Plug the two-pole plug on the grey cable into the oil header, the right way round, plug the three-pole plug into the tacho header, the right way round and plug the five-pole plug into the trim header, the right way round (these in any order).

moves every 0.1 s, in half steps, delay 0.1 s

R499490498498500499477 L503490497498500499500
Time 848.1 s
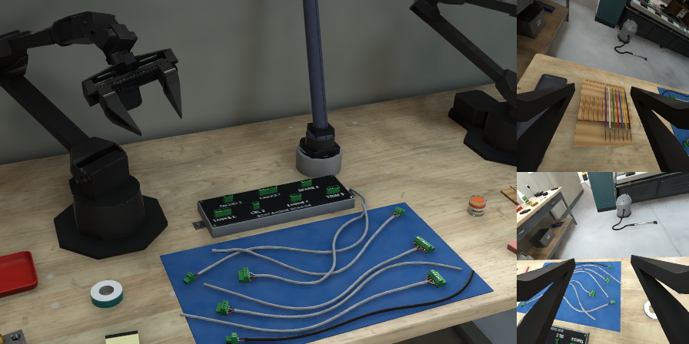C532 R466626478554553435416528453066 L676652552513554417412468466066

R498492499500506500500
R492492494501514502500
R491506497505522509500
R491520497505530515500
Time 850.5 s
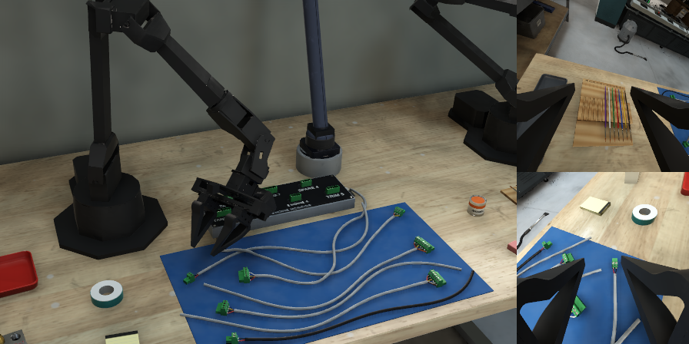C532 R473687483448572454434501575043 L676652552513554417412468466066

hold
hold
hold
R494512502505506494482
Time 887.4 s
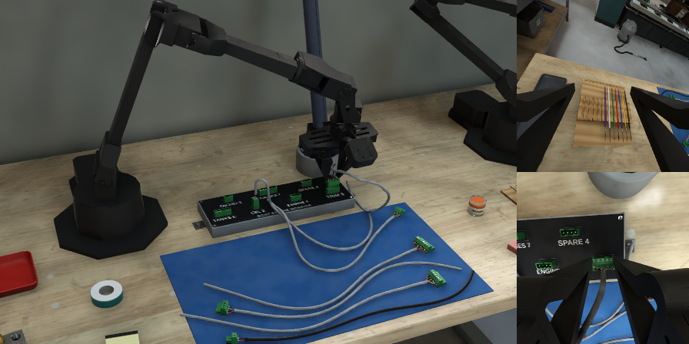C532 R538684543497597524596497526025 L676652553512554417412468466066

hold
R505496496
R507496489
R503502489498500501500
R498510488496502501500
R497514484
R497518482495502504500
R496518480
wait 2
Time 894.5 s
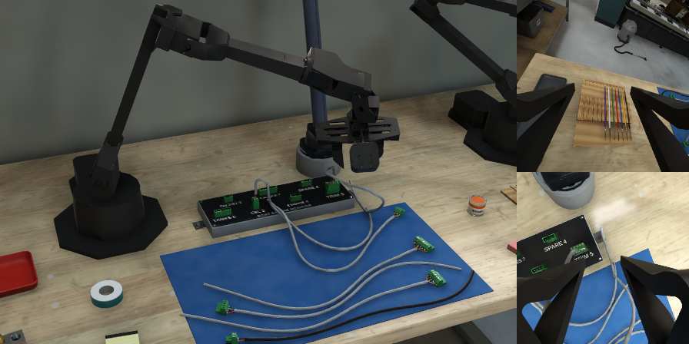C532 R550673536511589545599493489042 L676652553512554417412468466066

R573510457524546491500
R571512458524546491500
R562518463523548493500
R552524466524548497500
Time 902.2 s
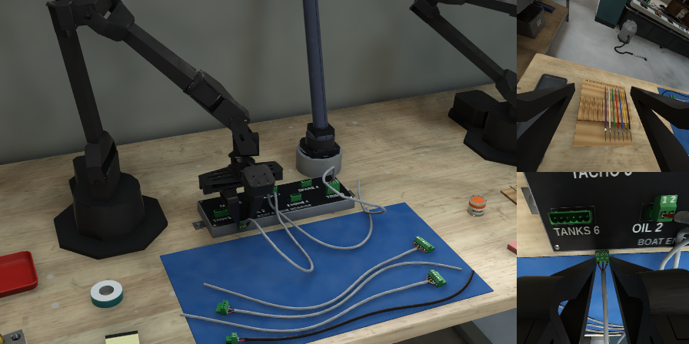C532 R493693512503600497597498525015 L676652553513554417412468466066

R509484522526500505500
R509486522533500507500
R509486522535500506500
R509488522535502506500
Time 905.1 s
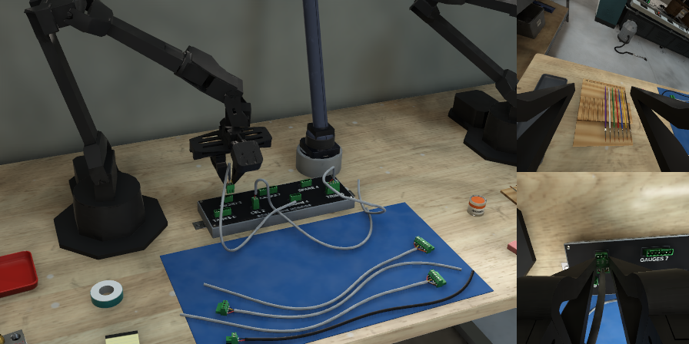C532 R487683535496598521597499524014 L676652553513554417412468466066

R497504509499500498500
R493510506501500502500
R495512504
R497510503
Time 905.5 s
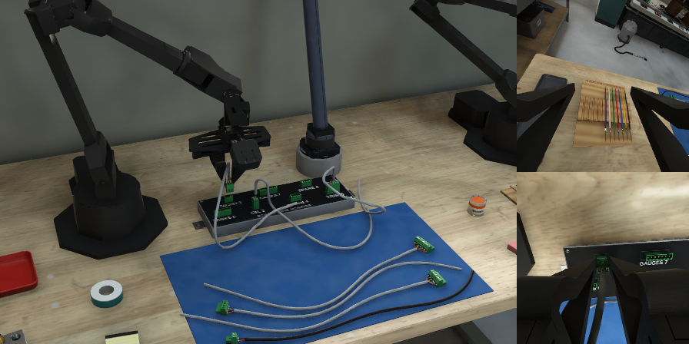C532 R486684536496598520597499524014 L676652553513554417412468466066

R499506502500500500500
R499502502
hold
hold
R501500502498498499500
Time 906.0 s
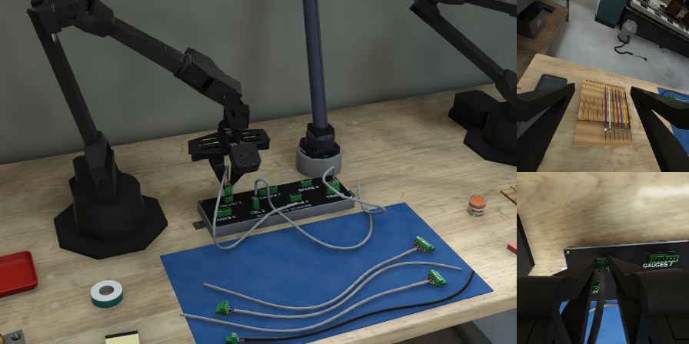C532 R486685536496598520597499524014 L676652553513554417412468466066

R500500500496496499500
R498502501
R498504501
R499504502500500500500
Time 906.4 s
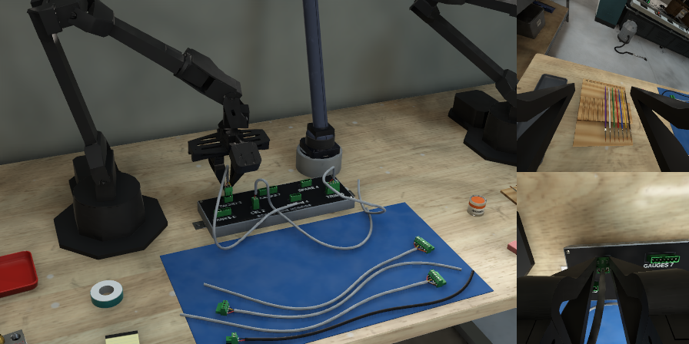C532 R485685536495598519597500525014 L676652553513554417412468466066

hold
R501502502502500499500
R501504502502498499500
hold
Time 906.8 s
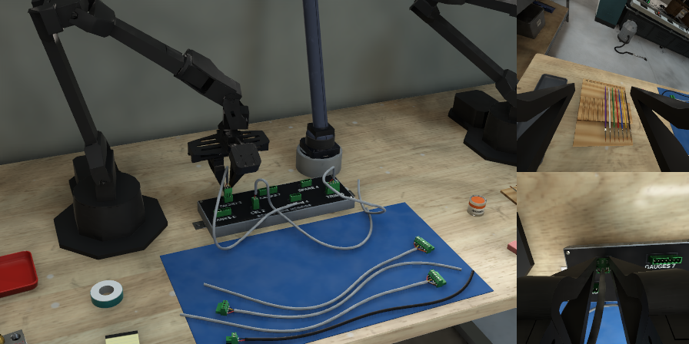C532 R485686536495598519597500525014 L676652553513554417412468466066

hold
hold
R507496496501502498500
R514492492505502496500
R518490490
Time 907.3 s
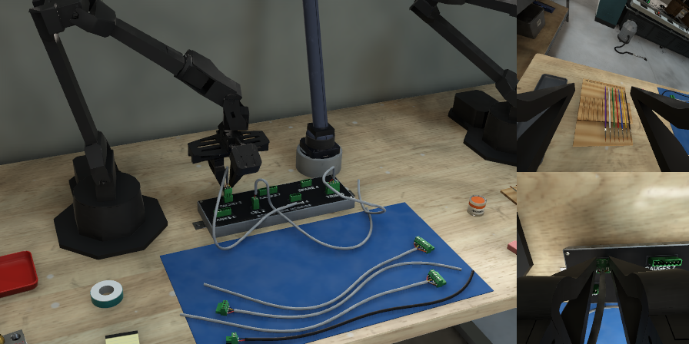C532 R485686536495598519597500526014 L676652553513554417412468466066

R518492490503504495500
R512500490499504496500
R503506491498502499500
hold
R501506489
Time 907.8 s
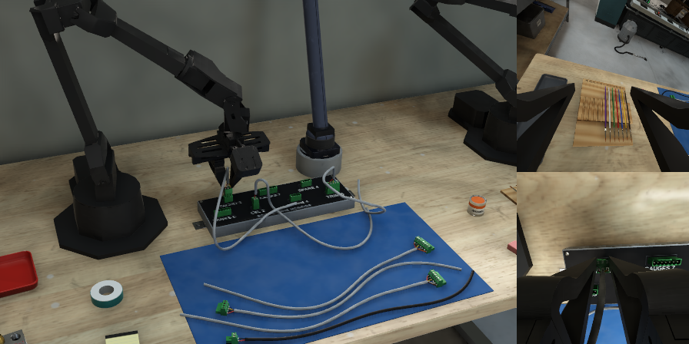C532 R486686536495597522597499526014 L676652553513554417412468466066

hold
hold
R501506489500502500500
R500510487501502502500
R498514486499502502500
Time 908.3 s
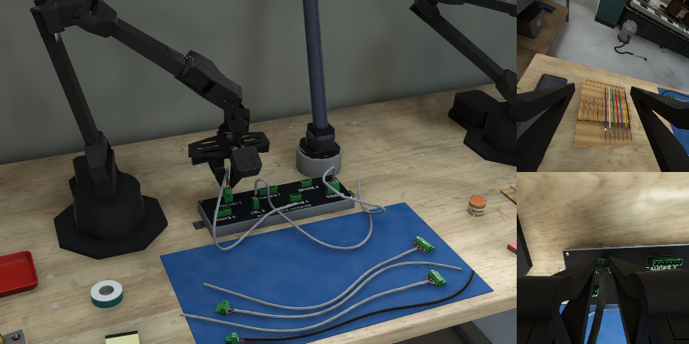C532 R486686536495597522597499526014 L676652553513554417412468466066

R495518485
R495520483492502502500
R492522479
R492522479
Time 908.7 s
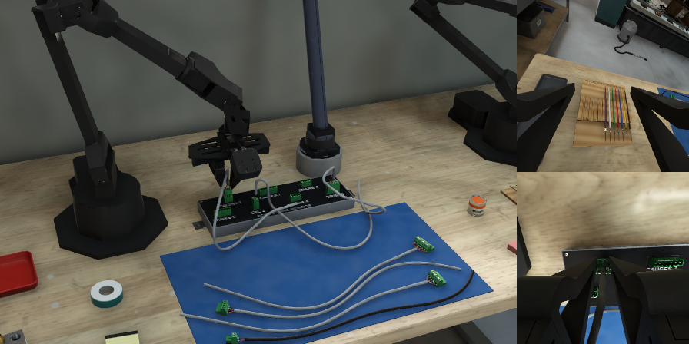C532 R486687536495597523597499525015 L676652553513554417412468466066

hold
hold
hold
R493510485495502504500
R497504490496502501510
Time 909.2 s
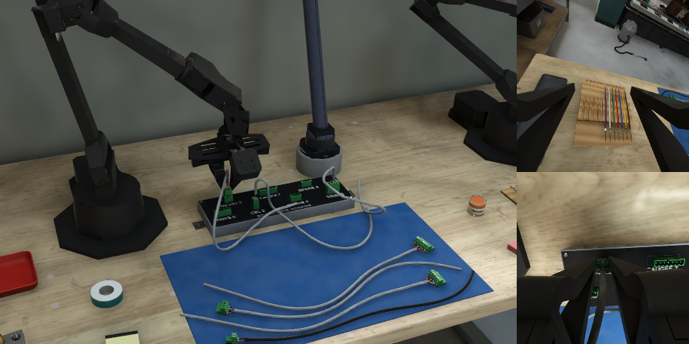C532 R486687536496597522597499525014 L676652553513554417412468466066

R497502490498502501507
hold
hold
R502494499
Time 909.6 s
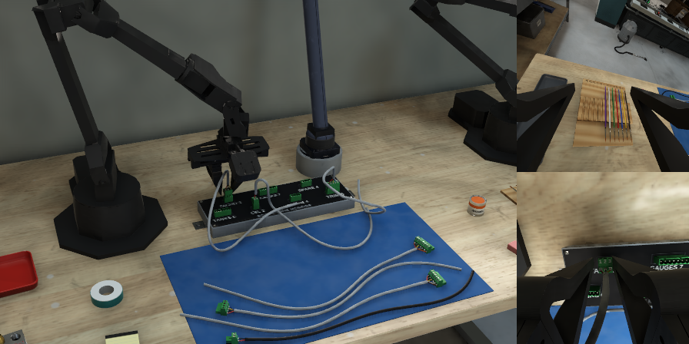C532 R485688535495598521597500524021 L676652553513554417412468466066

R508480500501500496500
R515466500502500491500
R516460499
R518464499
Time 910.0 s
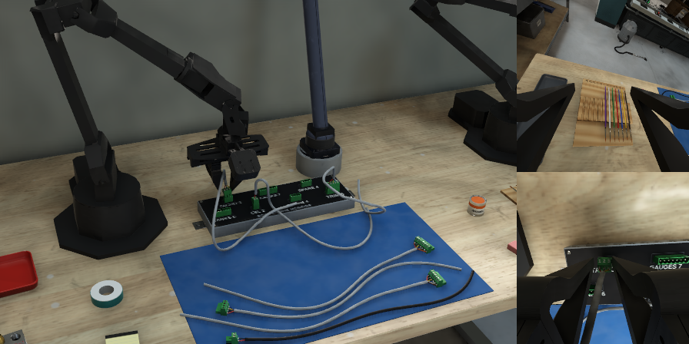C532 R485687535495598521597500525021 L676652553513554417412468466066

R518472497
hold
hold
R514484498500502494488
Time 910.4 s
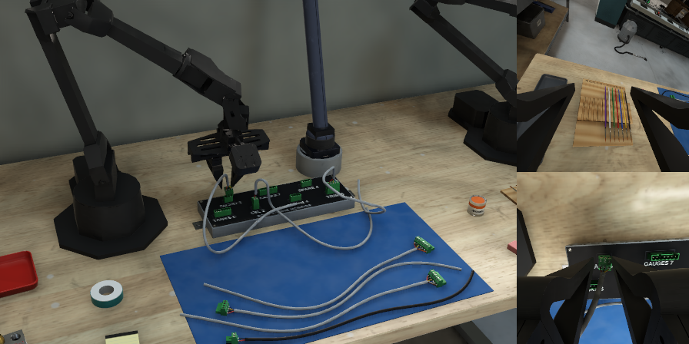C532 R486684535496598522597499525021 L676652553513554417412468466066

hold
hold
hold
hold
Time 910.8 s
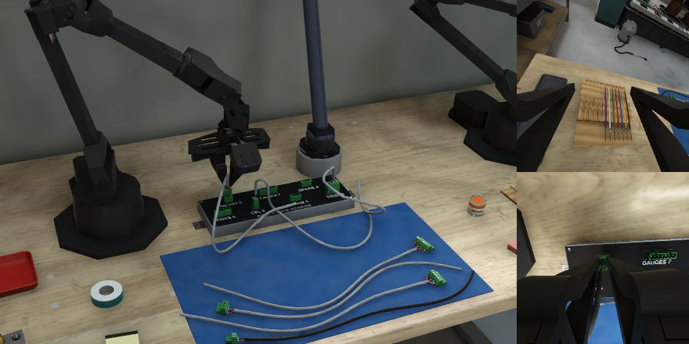C532 R486684535496598522597498525010 L676652553513554417412468466066

hold
R510492499
R509494502501500498500
R511494503
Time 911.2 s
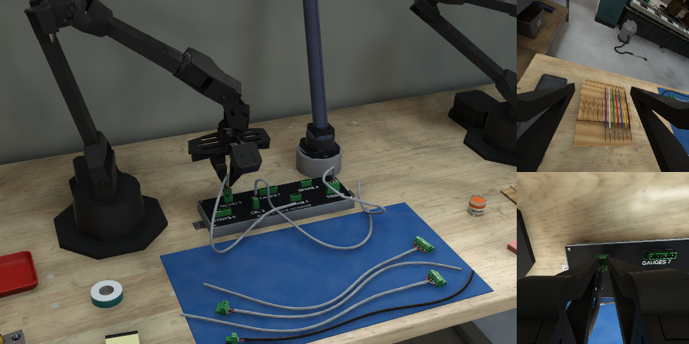C532 R486684535496598522597498525010 L676652553513554417412468466066

R511494503
R513494502499500496500
R511494503
hold
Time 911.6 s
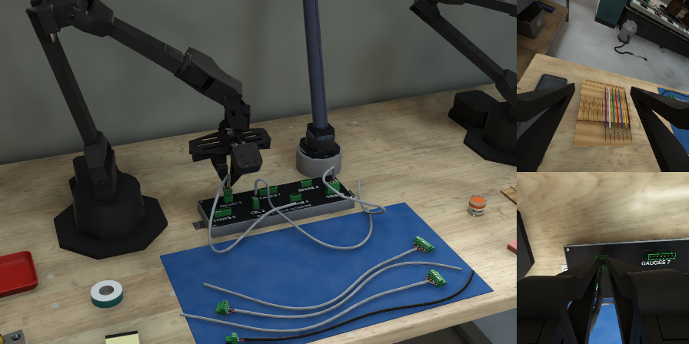C532 R486684535496598522597498525009 L676652553513554417412468466066

hold
hold
hold
R506494500
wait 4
R505500503
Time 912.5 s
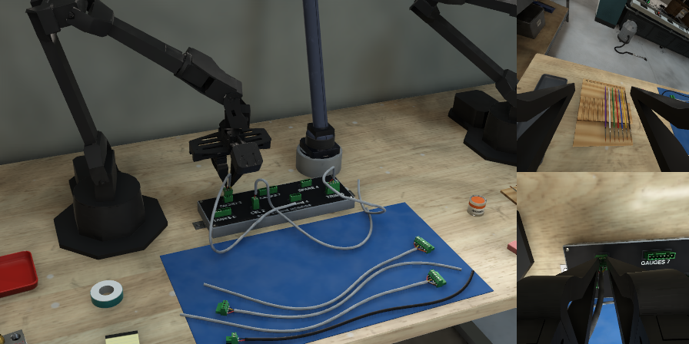C532 R486684535496598521597498525009 L676652553513554417412468466066

R502504506499500496500
R500506506
R496506507
R497506505
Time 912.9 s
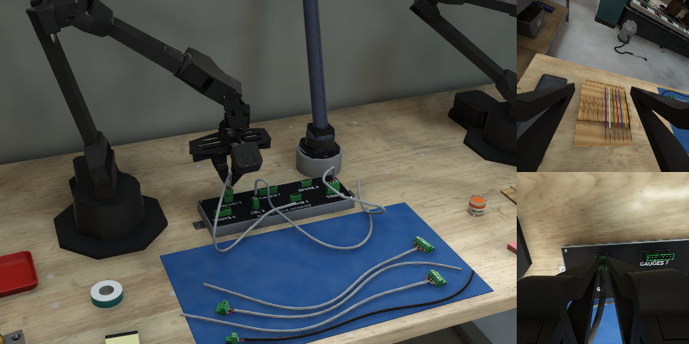C532 R487685535497598521597497525009 L676652553513554417412468466066

R497506503
R497506503
R497506503
hold
R497504503498500501500
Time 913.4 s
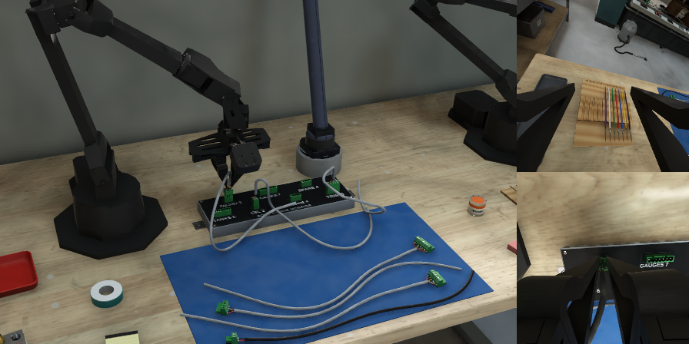C532 R486685536498598521597497525009 L676652553513554417412468466066

hold
R497504503
hold
R498502501499500496500
R499502498498500494500
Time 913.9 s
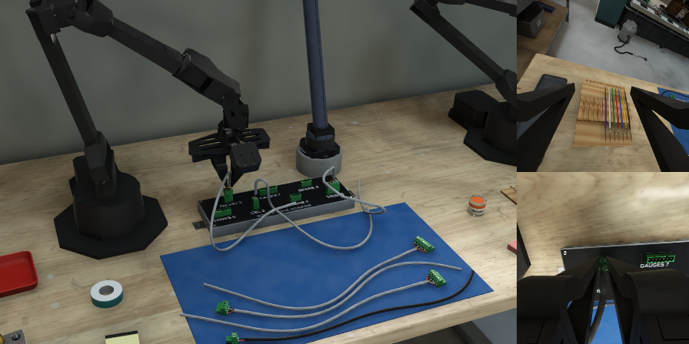C532 R486685536498598520597497524009 L676652553513554417412468466066

R496508495
R494516493496500499500
R491520490497500503500
R490522488495498506500
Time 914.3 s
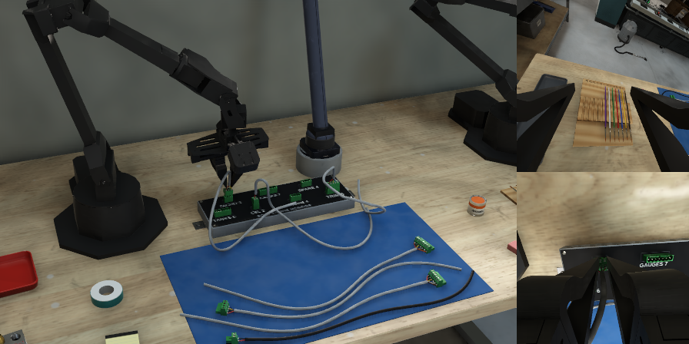C532 R486685536500598520597495524009 L676652553513554417412468466066

R490524486
R490522486
hold
R488520487495500506500
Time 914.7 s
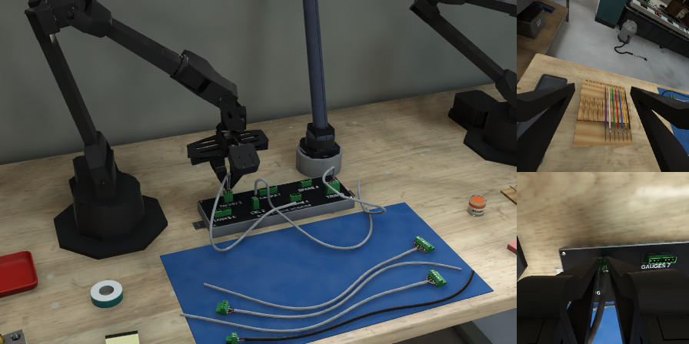C532 R486686536500598520597495525009 L676652553513554417412468466066

hold
hold
R493514490496500501500
R498504492497500497518
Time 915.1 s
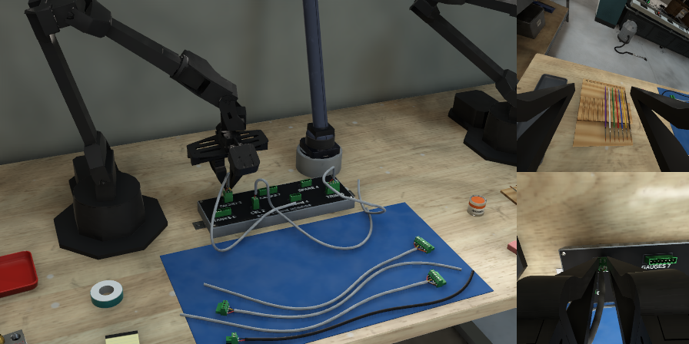C532 R486686536500598520597495525009 L676652553513554417412468466066

R507492494498500492500
R515480495497502490500
R511468497
R510454499500500494500
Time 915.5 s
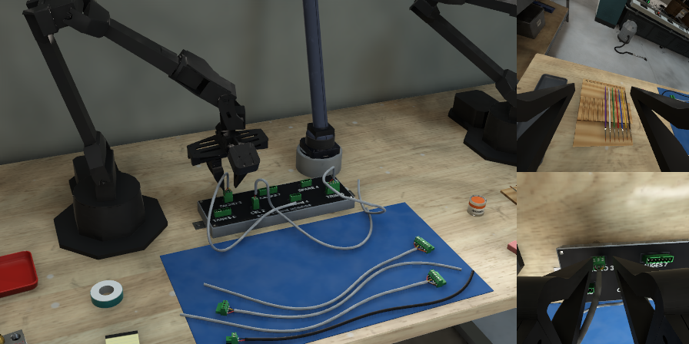C532 R487686535502598519597493525027 L676652553513554417412468466066

R512432505
R511414507502496493500
R514394504
R517382501
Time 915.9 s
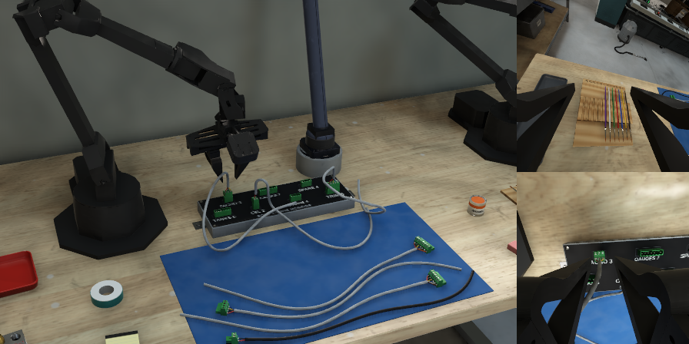C532 R486679535502598519597493525027 L676652553513554417412468466066

R518382499
R520390496500498494500
R518412497501498496500
R516436497501500498500
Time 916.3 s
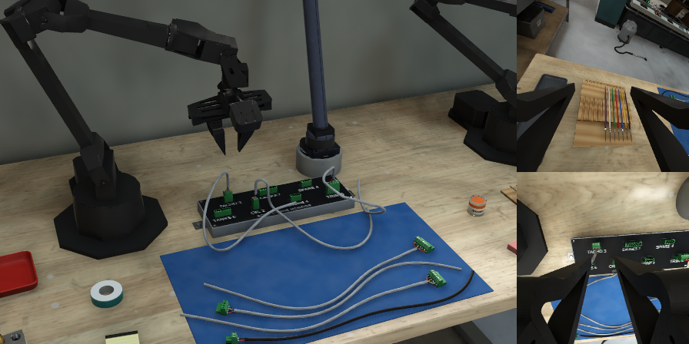C532 R488664536502598519596493527027 L676652553513554417412468466066

hold
hold
R510484499
hold
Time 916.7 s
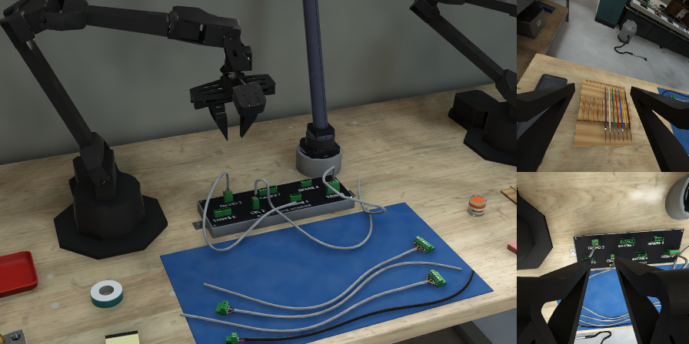C532 R489657535501598520596493528027 L676652553513554417412468466066

hold
hold
hold
hold
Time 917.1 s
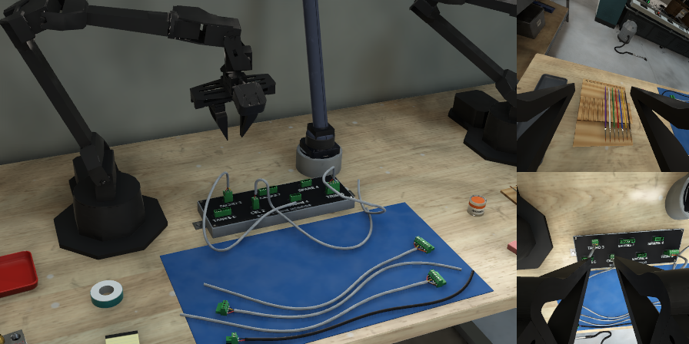C532 R489657535501598520596494528027 L676652553513554417412468466066

hold
hold
hold
hold
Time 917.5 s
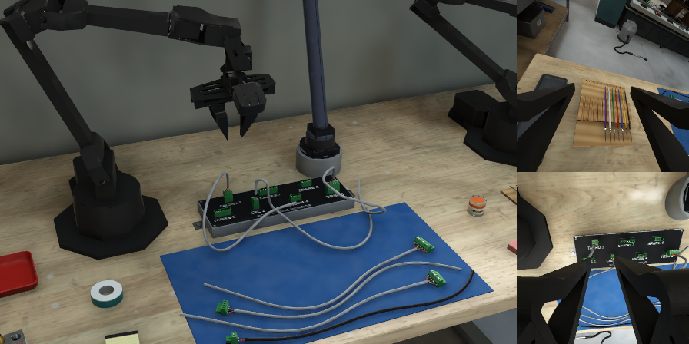C532 R489657535501598520596493528027 L676652553513554417412468466066

done
